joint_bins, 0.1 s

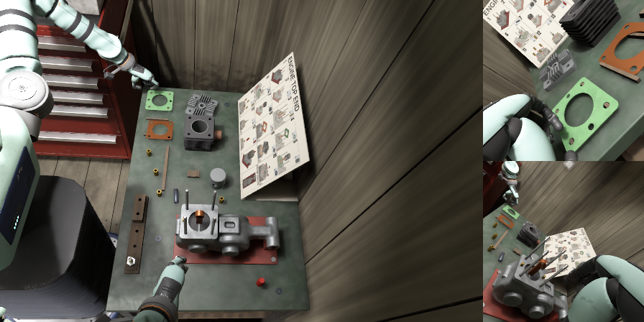R joints 59 41 8 111 136 -133 39, 475 -184 1081, 8 19 -98, 36 91 21, 50, tips 13 -3 105, 13 82 105, 5 36 62. L joints 88 130 -129 114 143 -7 -50, 303 553 813, 2 0 -100, -100 0 -2, 17, tips 13 -19 90, 14 -60 91, 5 -37 62. Torso joints 189. Base. Camera 512 -331 1797, 12 51 -85, 99 -2 13

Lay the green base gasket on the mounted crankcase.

128 128 128 128 128 128 128 156 128 128 128 128 128 128 128 128 128 117 123 136 133 125 137 131 55 128 128 128 128 128 128 128 128 128 128 128 128 128
